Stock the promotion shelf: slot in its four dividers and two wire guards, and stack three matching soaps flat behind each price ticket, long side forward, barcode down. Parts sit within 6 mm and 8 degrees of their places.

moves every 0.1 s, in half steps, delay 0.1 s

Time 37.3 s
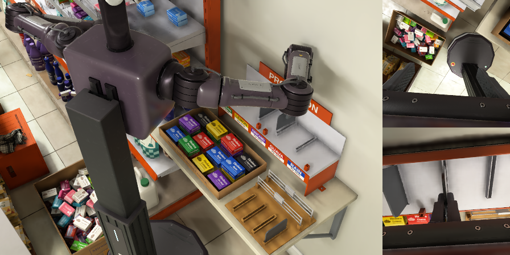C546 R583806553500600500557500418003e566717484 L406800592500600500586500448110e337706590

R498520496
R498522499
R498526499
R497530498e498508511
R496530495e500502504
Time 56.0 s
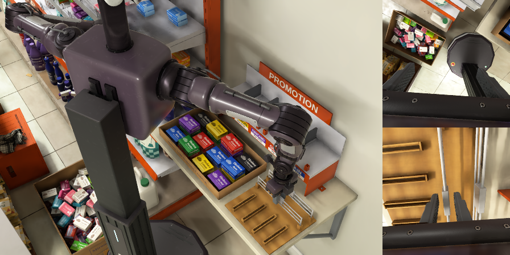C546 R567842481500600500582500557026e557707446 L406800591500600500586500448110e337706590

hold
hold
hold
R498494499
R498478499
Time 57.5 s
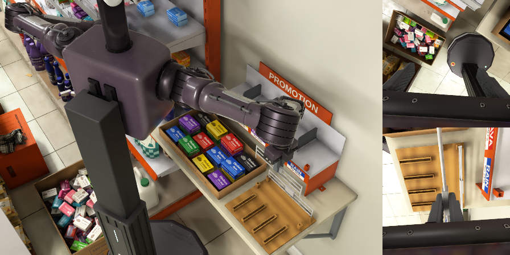C546 R563806494500600500582500557009e548694435 L406800591500600500586500448110e338706590

R466490601
R463490599
R462490596
R462490596
R464488597
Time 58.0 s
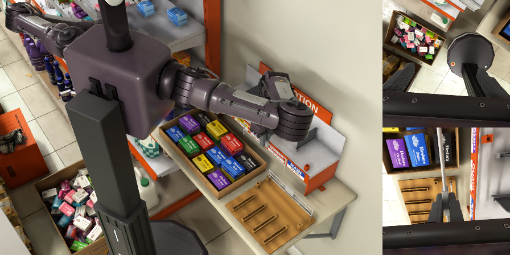C546 R553803522500600500582500557009e561710454 L406800592500600500586500448110e337706590

R466488598e530548596
R466490598502500501500e524528602
R464490597e518510612
R464488597e512492614
R467490596e503480618
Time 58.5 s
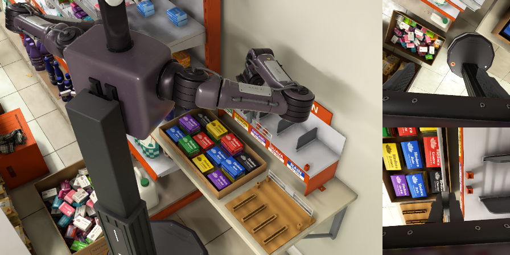C546 R544801550500600500582500557009e567716483 L406800592500600500586500448110e337706590

R470492598e494472617
R477498598e484472614
R486504596e477466607
R491506578e476470585
R497502556e480480562
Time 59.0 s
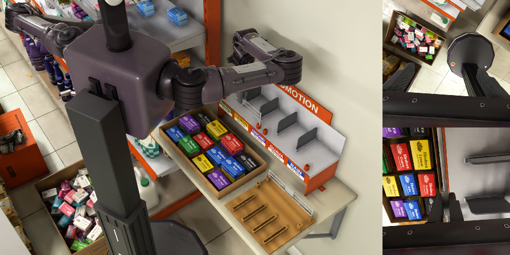C546 R539801577500600500582500557009e562707511 L406800592500600500586500448110e337706589

R499500525e487490530
hold
hold
hold
hold
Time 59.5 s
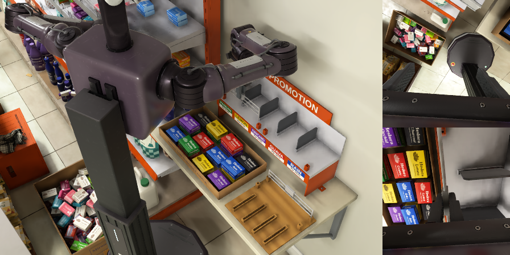C546 R539801580500600500582500557009e561706515 L406800591500600500586500448110e337706589

hold
R500500500
R501500498
hold
hold
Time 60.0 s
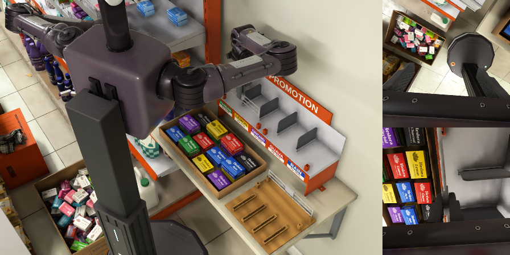C546 R539801581500600500582500557009e561706515 L406800592500600500586500448110e337706589

R503508495
R504520493
R503524495
R500522496501500498500
R499522497
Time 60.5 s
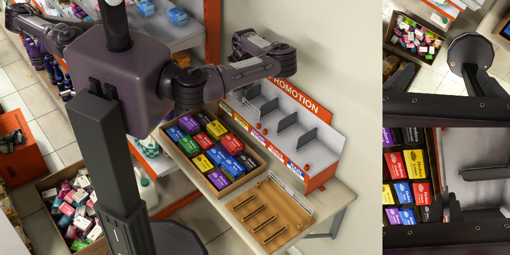C546 R539806580500600500582500557009e561709515 L406800592500600500586500448110e337706589

R499526497
R500530496
R500530496
R500520496
hold
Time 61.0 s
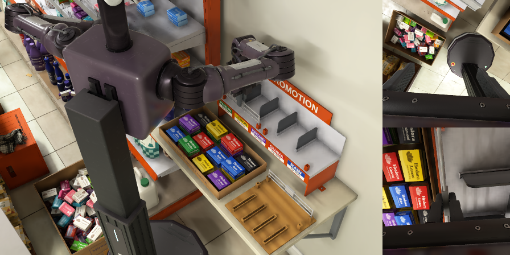C546 R539812580500600501582499557009e560712516 L406800592500600500586500448110e337706590

hold
R500506496500500500517
hold
hold
hold
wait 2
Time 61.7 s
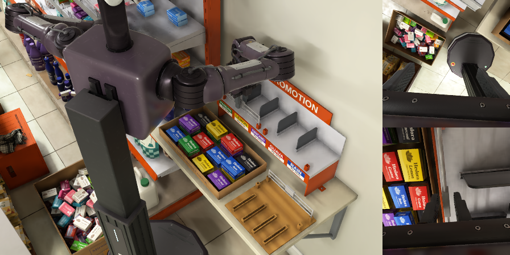C546 R539813580500600500582500557026e560712516 L406800592500600500586500448110e337706589

R499482497
R499456497
R504442486
R513440461e517466463
R525454438
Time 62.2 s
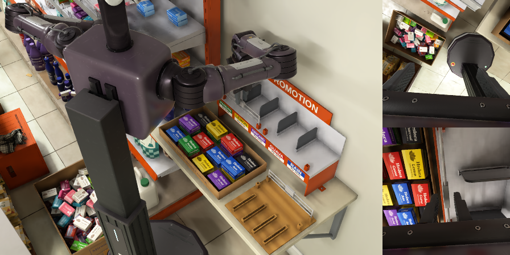C546 R540804578501600501582499557026e563706511 L406800592500600500586500448110e337706589

R533478415
R538496399
R539498398
R538498399
R539498402
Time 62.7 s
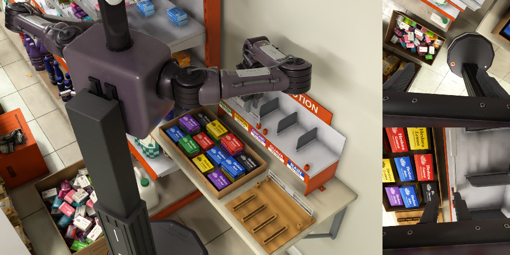C546 R550799554500600501582499557026e567705483 L406800591500600500586500448110e337705590

R536500403
R536498403
R537498401
R537498401
R537498401
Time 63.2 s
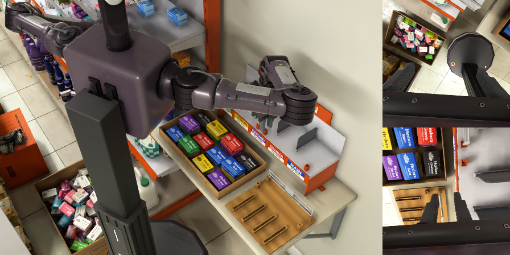C546 R560799527500600501582499557026e561706454 L406800592500600500586500448110e337705590

R538498404e454510417
R538506404498500499500e448514426
R538516407
R540534417
R538556427
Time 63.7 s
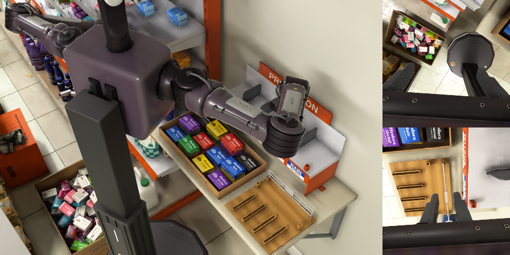C546 R571802500500600500582499557026e548708434 L406800591500600500586500448110e337706590

R535572444
R529584459
R518580473
R508566486
R499540495
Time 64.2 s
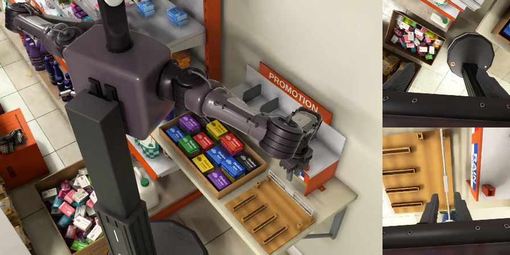C546 R579823488500600500582500557026e551707438 L407800592500600500586500448110e337706590

R496514500
R496500500
hold
R498498499
hold
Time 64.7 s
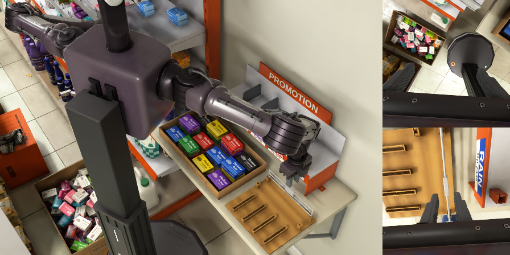C546 R579826488501600500582499557026e552707439 L406800591500600500586500448110e337706590

hold
R497498501
hold
R497498501
hold
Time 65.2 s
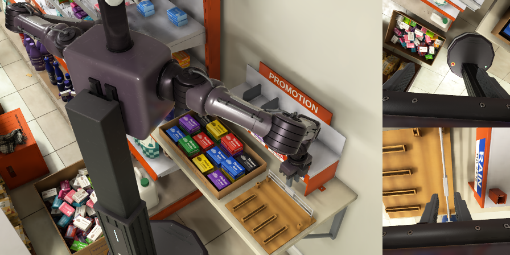C546 R579826488501600500582499557026e552707439 L406800591500600500586500448110e337706590

hold
R497518501
R496538500
R496550500499500502500
R497554501
R497548501
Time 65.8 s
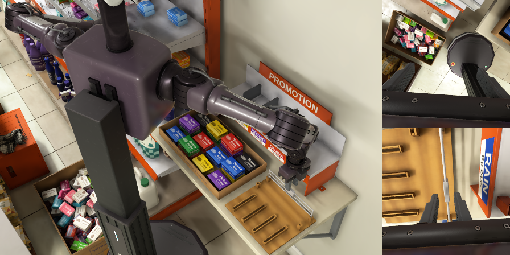C546 R579835489500600500582501557026e557709447 L406800591500600500586500448110e337706590

R497536498
R497518498
R497504498
hold
hold
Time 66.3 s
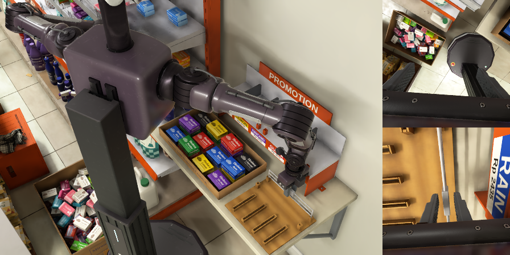C546 R579842489500600500582500557026e560710452 L406800591500600500586500448110e337706590

hold
hold
R498498499500500500474
hold
hold
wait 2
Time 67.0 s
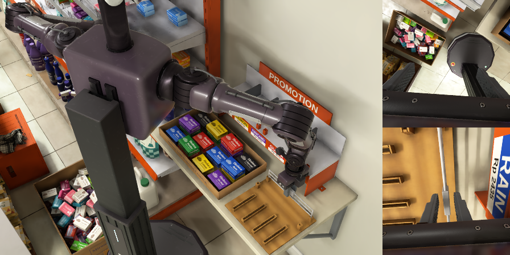C546 R579842489500600500582501557014e560710452 L406800591500600500586500448110e337706590

hold
hold
hold
R498488499
R497468498
R497448498
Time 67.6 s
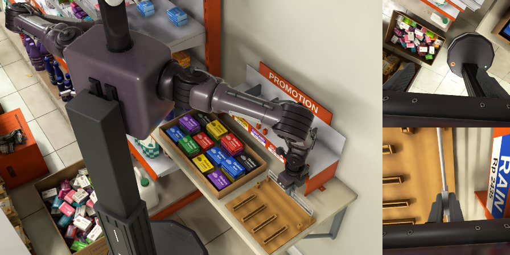C546 R579841489500600500582500557009e558709449 L407800592500600500586500448110e337706590

R498434499
R498418499
R497404501
R497396501
R497394501
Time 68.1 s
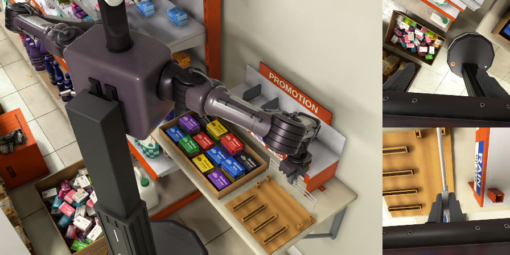C546 R579819489500600500582500557009e548706434 L406800591500600500586500448110e337706590

R495404516500500500500
R488420544
R481448572
R478478594
R483498601
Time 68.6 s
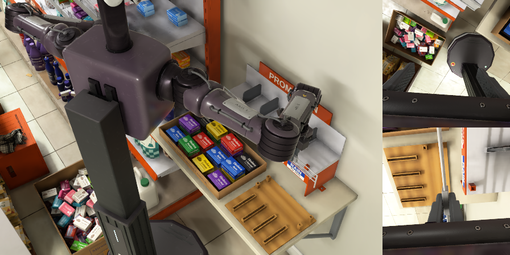C546 R576798500500600500582500557009e551706438 L406800591500600500586500448110e338706590

R493506603
R504508588
R513508565
R513506538
R506500513
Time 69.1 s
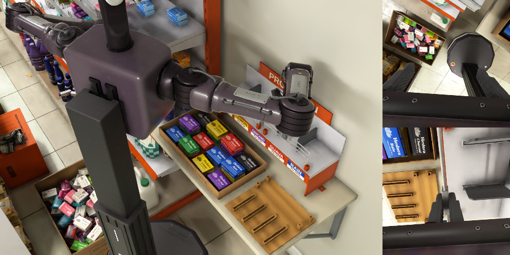C546 R577801524500600500582501557009e562707457 L406800592500600500586500448110e337706590

hold
hold
hold
hold
R498510499
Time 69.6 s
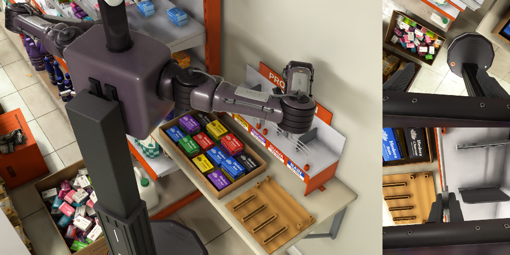C546 R577801525500600500582500557009e562707457 L406800591500600500586500448110e337706590

R498522499
R498526499
R499522497
R498524499
R497528498
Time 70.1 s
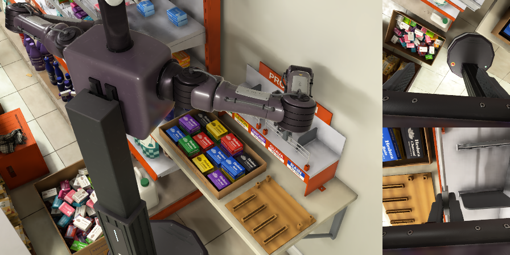C546 R578807525500600500582500557009e563708459 L406800592500600500586500448110e337706590

R497528498501500498500e506500513
R498528499
R498518499
hold
hold
